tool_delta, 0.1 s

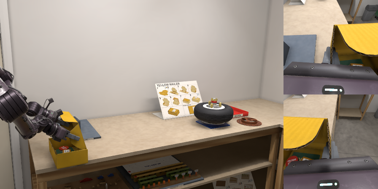R -322 518 1307, 71 51 49, 59 -5 -81, 2. L -423 517 1512, 82 50 27, 29 4 -96, 2. Base. Camera 664, 0 22 98, 100 -1 0

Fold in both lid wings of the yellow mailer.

R499496500490504511498 L497505500511504490498 B500500500
